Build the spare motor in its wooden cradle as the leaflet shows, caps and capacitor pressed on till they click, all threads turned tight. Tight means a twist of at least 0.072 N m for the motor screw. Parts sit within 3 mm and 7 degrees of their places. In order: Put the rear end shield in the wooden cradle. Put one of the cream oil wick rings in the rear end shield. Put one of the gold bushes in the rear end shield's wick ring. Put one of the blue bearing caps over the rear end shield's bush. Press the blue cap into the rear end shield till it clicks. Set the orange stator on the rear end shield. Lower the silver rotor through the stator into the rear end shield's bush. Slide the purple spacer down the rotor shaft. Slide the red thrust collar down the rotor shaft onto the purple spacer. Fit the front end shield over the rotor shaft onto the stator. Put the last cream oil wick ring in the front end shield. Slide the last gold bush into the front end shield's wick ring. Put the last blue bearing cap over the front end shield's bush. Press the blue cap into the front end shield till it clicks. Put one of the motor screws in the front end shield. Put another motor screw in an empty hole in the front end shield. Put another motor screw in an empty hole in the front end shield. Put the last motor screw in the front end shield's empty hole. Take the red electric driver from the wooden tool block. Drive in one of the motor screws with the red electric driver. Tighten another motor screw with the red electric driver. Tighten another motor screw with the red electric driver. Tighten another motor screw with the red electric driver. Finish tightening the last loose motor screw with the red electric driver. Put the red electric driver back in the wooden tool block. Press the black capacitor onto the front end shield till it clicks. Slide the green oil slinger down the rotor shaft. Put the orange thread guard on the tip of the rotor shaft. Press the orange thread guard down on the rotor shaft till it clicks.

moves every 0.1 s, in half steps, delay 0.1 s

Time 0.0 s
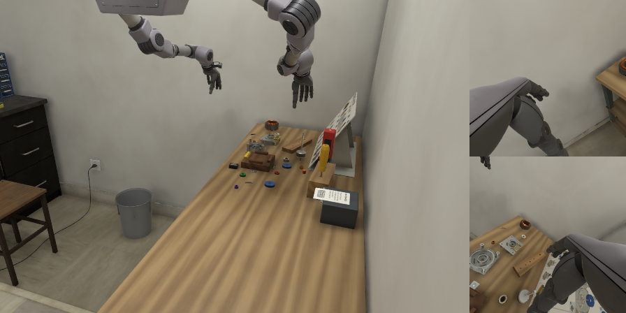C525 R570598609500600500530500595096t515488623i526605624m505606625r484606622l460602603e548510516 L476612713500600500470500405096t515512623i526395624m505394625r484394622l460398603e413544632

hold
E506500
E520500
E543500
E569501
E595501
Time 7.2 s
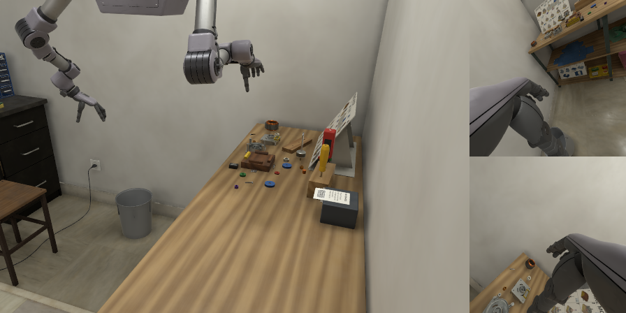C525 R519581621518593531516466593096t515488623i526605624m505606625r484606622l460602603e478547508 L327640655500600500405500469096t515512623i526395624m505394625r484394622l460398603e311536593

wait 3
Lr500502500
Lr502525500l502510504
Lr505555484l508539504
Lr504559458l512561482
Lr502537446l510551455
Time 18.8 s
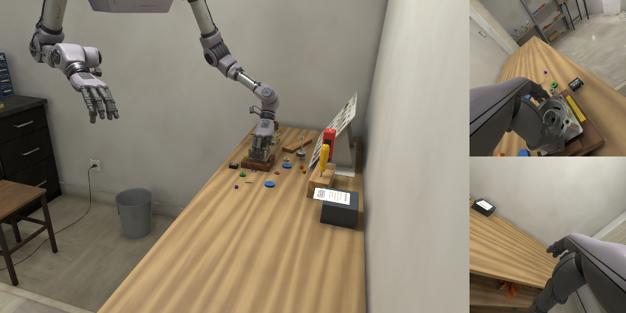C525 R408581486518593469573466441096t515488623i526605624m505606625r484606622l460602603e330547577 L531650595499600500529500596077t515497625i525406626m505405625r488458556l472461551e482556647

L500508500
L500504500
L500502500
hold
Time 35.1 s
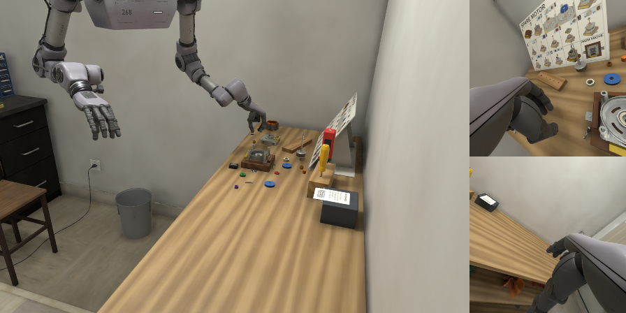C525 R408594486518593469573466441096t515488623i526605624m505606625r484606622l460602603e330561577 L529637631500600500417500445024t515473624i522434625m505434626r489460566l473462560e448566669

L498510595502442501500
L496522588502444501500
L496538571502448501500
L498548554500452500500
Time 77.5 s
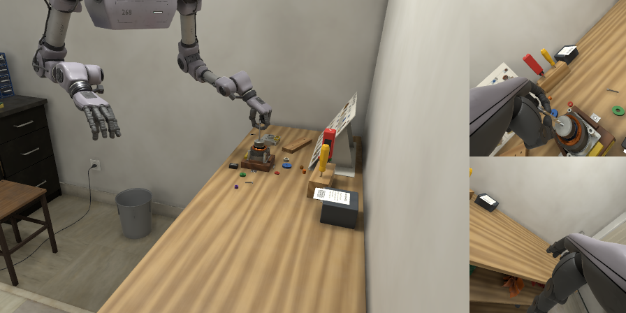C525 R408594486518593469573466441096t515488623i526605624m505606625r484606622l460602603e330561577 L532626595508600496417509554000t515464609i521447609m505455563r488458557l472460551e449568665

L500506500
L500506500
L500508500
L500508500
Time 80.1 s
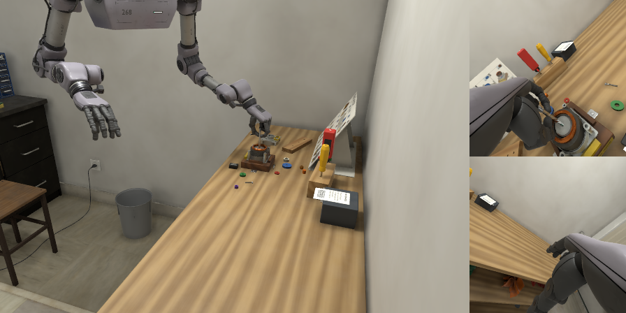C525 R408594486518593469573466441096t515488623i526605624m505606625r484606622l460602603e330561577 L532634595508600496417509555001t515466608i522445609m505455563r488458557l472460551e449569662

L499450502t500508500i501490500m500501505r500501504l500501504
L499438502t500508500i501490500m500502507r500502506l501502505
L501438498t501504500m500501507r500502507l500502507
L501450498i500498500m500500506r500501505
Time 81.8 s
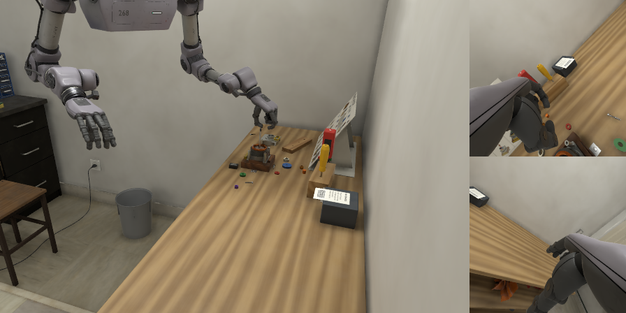C525 R411594465518593469573466440096t515488623i526605624m505606625r484606622l460602603e333561559 L536618573508600496417509556013t516473608i523434609m505457574r489460566l473462559e455566650

B551465498
B546469498
B537475498
B526483499
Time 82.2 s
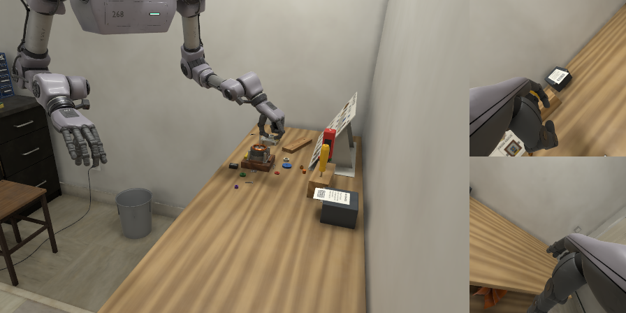C525 R414594438518593469572466440096t515488623i526605624m505606625r484606622l460602603e337561530 L539618545508600495418509556013t516473608i523434609m505457574r489460566l473462559e459566620

B513491499
hold
hold
hold
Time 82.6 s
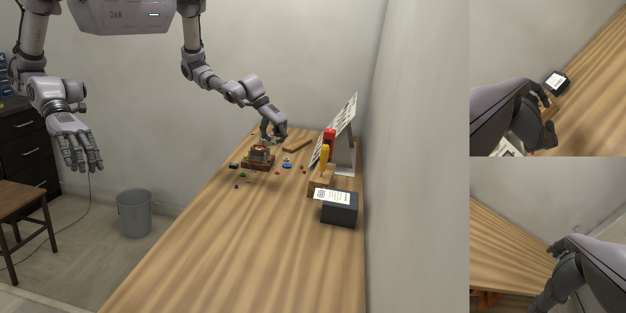C525 R414594434518593469572466440096t515488623i526605624m505606625r484606622l460602603e337561525 L540618541508600496418509556013t516473608i523434609m505457574r489460566l473462559e460566615

hold
hold
L498500499500502500500
L489502501500510500500
L477508500502522501500
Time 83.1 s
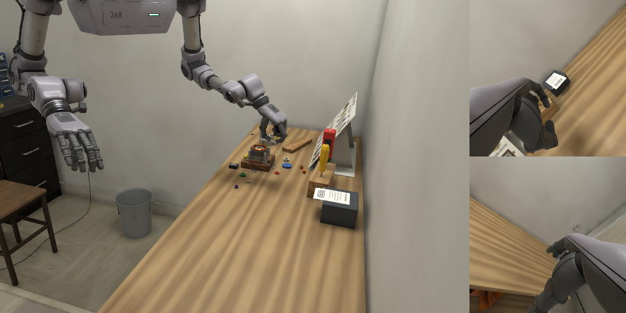C525 R414594434518593469572466440096t515488623i526605624m505606625r484606622l460602603e337561526 L540618541508600495418509557013t516473608i523434609m505457574r489460566l473462559e460566616

L464530500504534501500
L454552499503544503500
L444570498503552503500
L439578498503558503500
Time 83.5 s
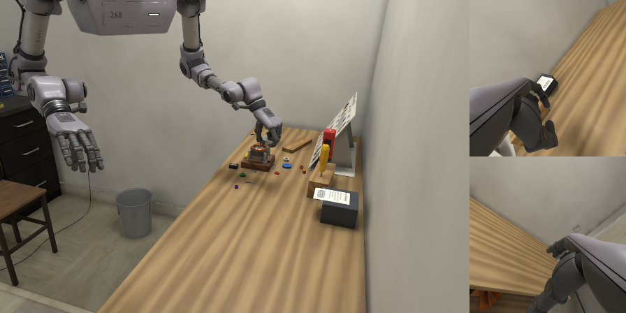C525 R414594434518593469572466440096t515488623i526605624m505606625r484606622l460602603e337561526 L532625541505600496436506576013t516473608i523434609m505457574r489460566l473462559e458564618

L433584498505560504500
L437580499503558503500
L441574499503556503500
L448566499503550503500
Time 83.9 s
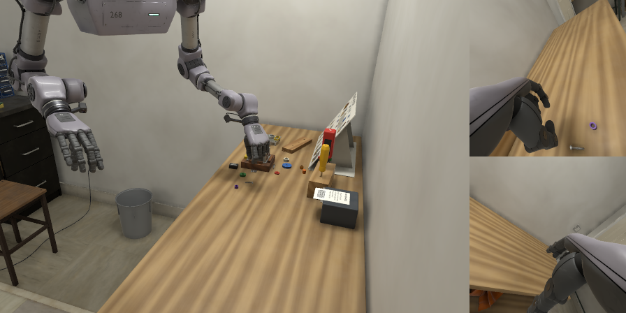C525 R414594434518593469572466440096t515488623i526605624m505606625r484606622l460602603e338561526 L518642541502600498472503596013t516473608i523434609m505457574r489460566l473462559e457566616

L459554497503540503500
L467546497503532503500
L479534499501526503500
L487526500501518503500
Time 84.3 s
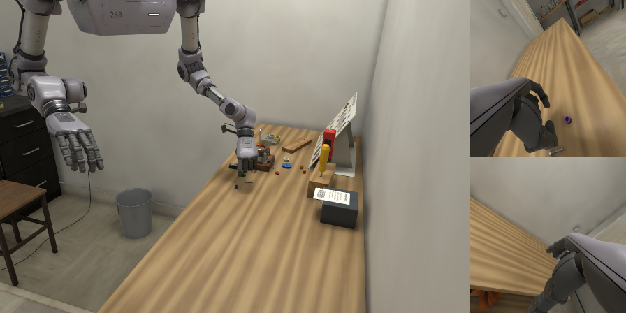C525 R414594434518593469572466440096t515488623i526605624m505606625r484606622l460602603e338561526 L510653540501600500499500600013t516473608i523434609m505457574r489460566l473462559e458568611

L496514501500510500500
hold
L500500500500500500500
hold
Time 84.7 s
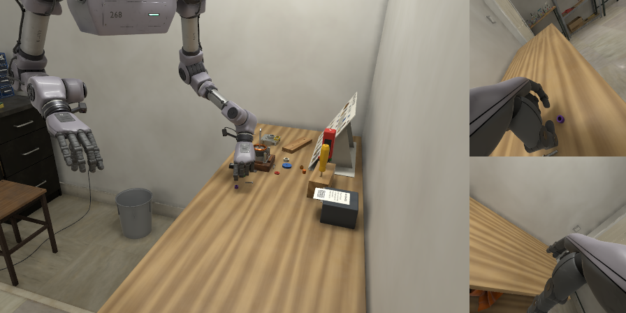C525 R414594434518593469572466440096t515488623i526605624m505606625r484606622l460602603e337561526 L509655540500600499505501600013t516473608i523434609m505457574r489460566l473462559e459569610

L500502500
L496512499
L495524496502500501500
L493532496
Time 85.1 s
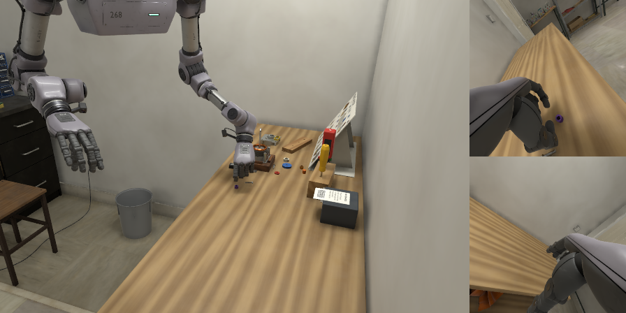C525 R415594434518593469572466440096t515488623i526605624m505606625r484606622l460602603e337561526 L509657540500600500505500600013t516473608i523434609m505457574r489460566l473462559e458569610

L495534496
L497532501
L500524500
L500518500
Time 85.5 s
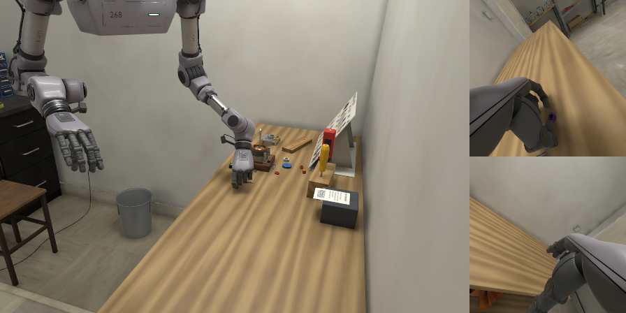C525 R414594434518593469572466440096t515488623i526605624m505606625r484606622l460602603e337561526 L508663540500600500505500600013t516473608i523434609m505457574r489460566l473462559e459571605

L500514500
L500508500
hold
hold
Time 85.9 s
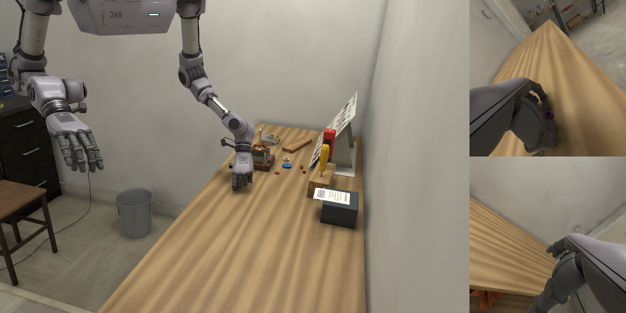C525 R414594434518593469572466440096t515488623i526605624m505606625r484606622l460602603e337561526 L508666540500600500505500600013t516473608i523434609m505457574r489460566l473462559e459572604

Lt500498500i500502500
Lt500495500i500505500
Lt500492500
Lt500492500i500505500
Lt500499500i500505500
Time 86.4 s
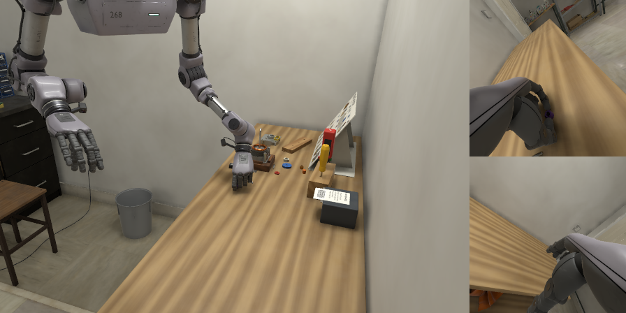C525 R414594434518593469572466440096t515488623i526605624m505606625r484606622l460602603e337561526 L508666540500600500505500600005t516468608i522439609m505457574r489460566l473462559e459572604

Lt500505500i500501500
Lt500502499i500502499m500500499r500500499l500500499
Lt500499498i500501498m500500497r500500497l500500497
Lt500496499i499504499
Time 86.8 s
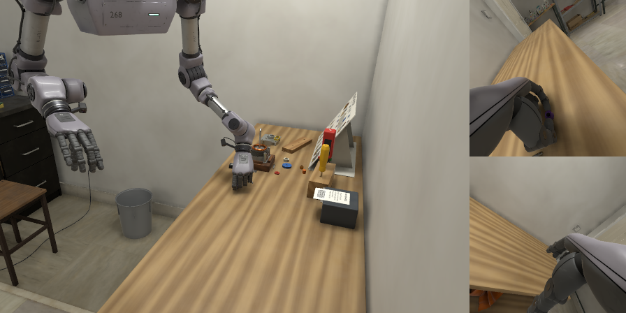C525 R414594434518593469572466440096t515488623i526605624m505606625r484606622l460602603e337561526 L508666540500600500505500600005t516469608i522441609m505457574r489460565l473462559e459572604

L500496500m500500497r500500497
L500494500m500500497r500500497l500500498
L500488500t501497499i500503499m500500497
L500480500t501496499m500500497r500499498l500499498
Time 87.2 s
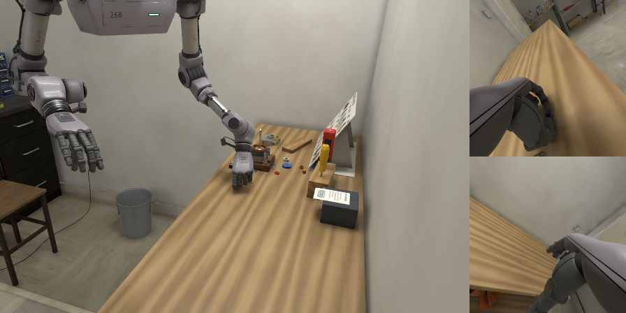C525 R414594434518593469572466440096t515488623i526605624m505606625r484606622l460602603e337561526 L508664540500600500505500600003t515468608i522443609m505457569r489460561l473462555e459571604

L501462498500506500500
L503444497500512500500i500503498m500499498r500499499l500499499
L507420492500522500500
L508404490500530500500
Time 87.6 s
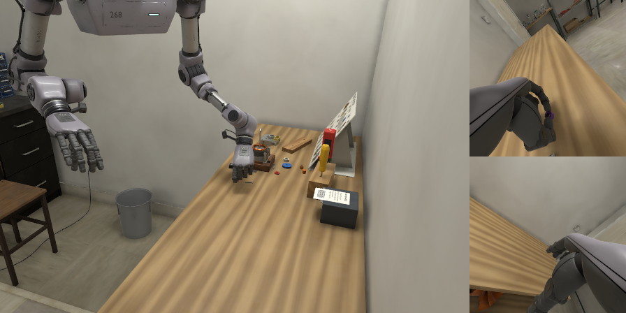C525 R414594434518593469572466440096t515488623i526605624m505606625r484606622l460602603e337561526 L509656539500600500511500599003t515467608i522442609m505456567r488459560l473461554e459570608

L508392490499536502500
L508392490499536502500
L508396488499534502500
L506406489499530502500
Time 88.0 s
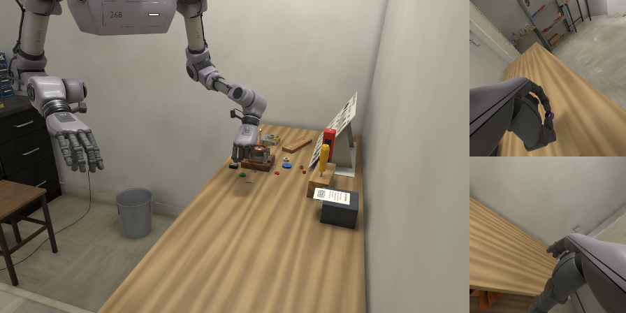C525 R415594434518593469572466440096t515488623i526605624m505606625r484606622l460602603e337561526 L510632537500600500537500593003t515467608i522442609m505456566r488459559l473461554e468566616

L506418489499528502500
L504434493500522500500
L504452495500516500500
L503466497501512503500
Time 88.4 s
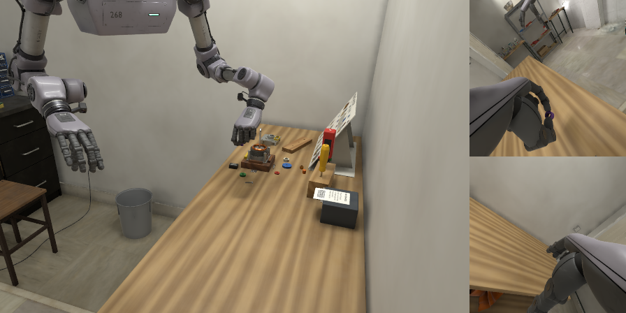C525 R415594434518593469572466440096t515488623i526605624m505606625r484606622l460602603e337561526 L511618535501600500550500586003t515467608i522442609m505456566r488459559l473461554e476563618

L503482497
L501492498500502500500
hold
hold
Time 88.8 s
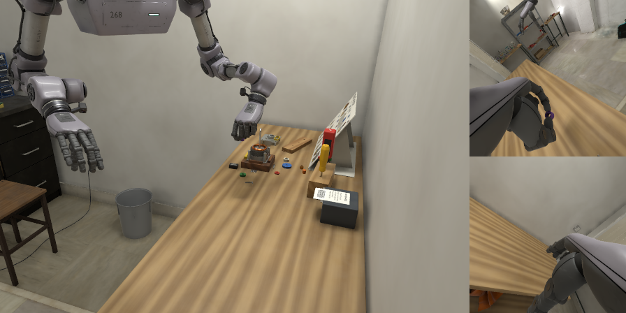C525 R414594434518593469572466440096t515488623i526605624m505606625r484606622l460602603e337561526 L511615535500600500554500584003t515467608i522442609m505456566r488459559l473461554e480562619

hold
hold
B499504504
B498515514
B497531529
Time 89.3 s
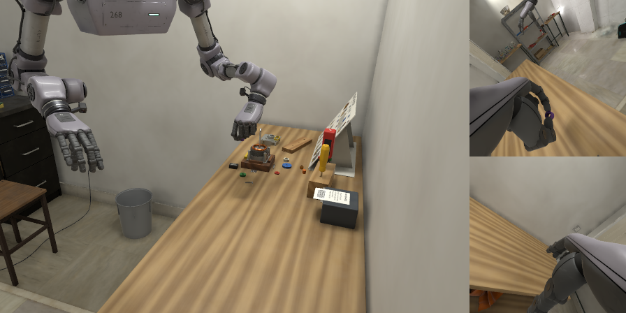C525 R415594434518593469573466440096t515488623i526605624m505606625r484606622l460602603e338561526 L511615535500600500554500584003t515467608i522442609m505456566r488459559l473461554e480562619

B496546542
B495555551
B494558555
B494556553
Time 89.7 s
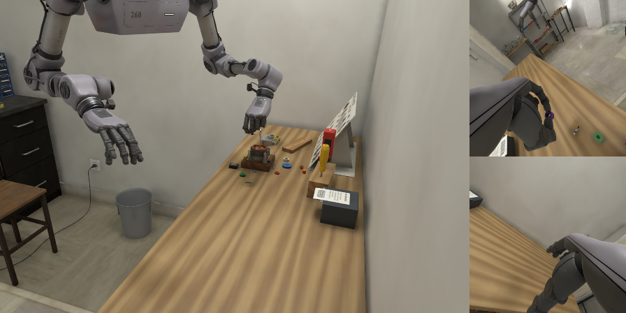C525 R438594448521593471579466448096t515488623i526605624m505606625r484606622l460602603e351561530 L523615558500600500544500590003t515467608i522442609m505456566r488459559l473461554e482562638

B494550547
B496537536
B498520520
hold
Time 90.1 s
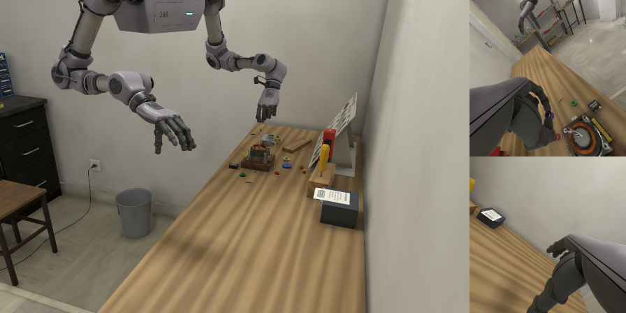C525 R464594469525594475585466459096t515488623i526605624m505606625r484606622l460602603e367561538 L534615590500600500532500595003t515467608i522442609m505456566r488459559l473461554e482562663

hold
hold
hold
hold
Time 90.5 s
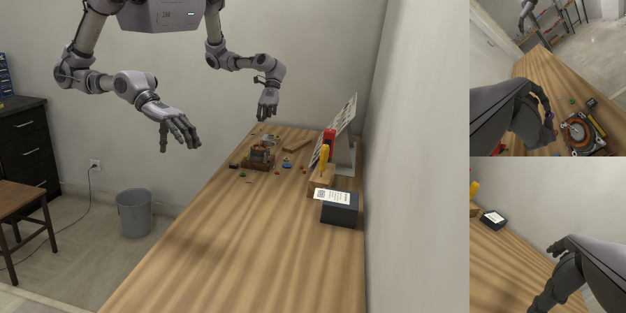C525 R465594469525593475585466460096t515488623i526605624m505606625r484606622l460602603e368561538 L533615591500600500531500595003t515467608i522442609m505456566r488459559l473461554e482562664

hold
L500512500
L497524501
L496526499
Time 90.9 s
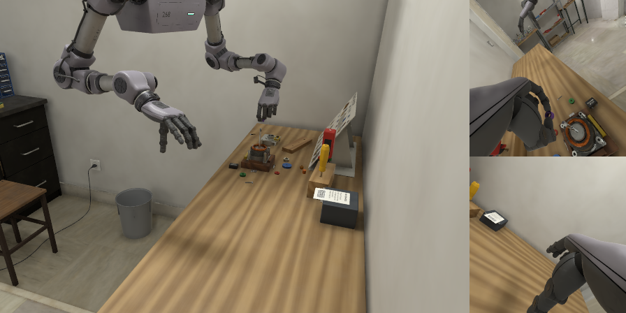C525 R466594469525593475585466460096t515488623i526605624m505606625r484606622l460602603e368561538 L534615591500600500531500595003t515467608i522442609m505456566r488459559l473461554e482562664

L497520501
L500512500
hold
hold
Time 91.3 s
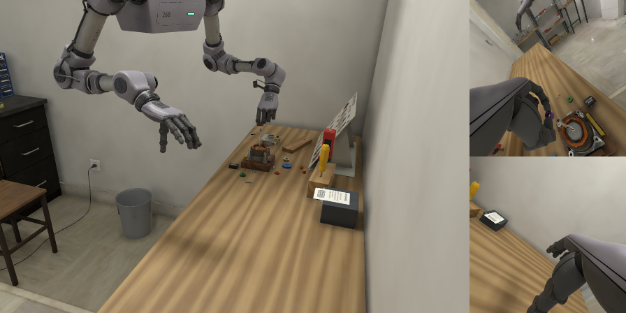C525 R466594469525593475585466460096t515488623i526605624m505606625r484606622l460602603e368561538 L533620591500600500531500595003t515467608i522442609m505456566r488459559l473461554e479564661

hold
L498506506499500497500
L497510512501500496500
L496512514501500496500
L497510508501500496500
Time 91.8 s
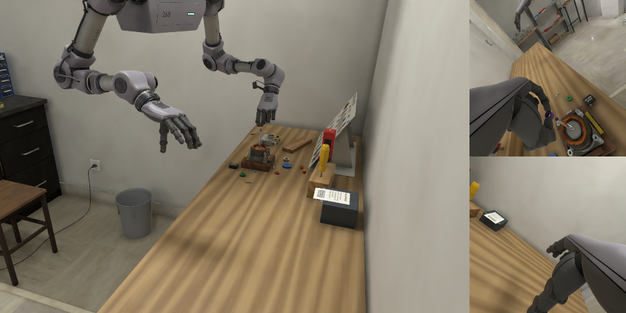C525 R465594469525593475585466460096t515488623i526605624m505606625r484606622l460602603e368561538 L533621593502600500531499595003t515467608i522442609m505456566r488459559l473461554e478563663

L499508504
L499508502
L500508500
L500506500
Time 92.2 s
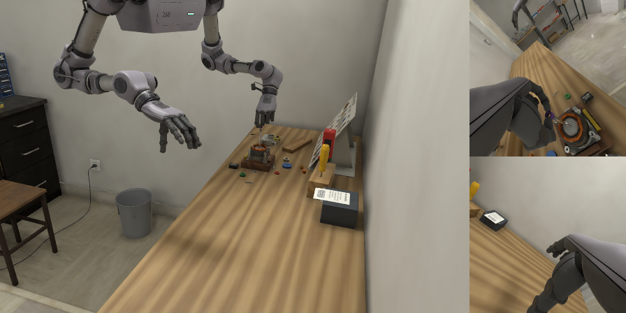C525 R466594469525593475585466460096t515488623i526605624m505606625r484606622l460602603e368561538 L533623594503600501531498595003t515467608i522442609m505456566r488459559l473461554e477564662

L500506500
L500510500
L498516499
L498524499
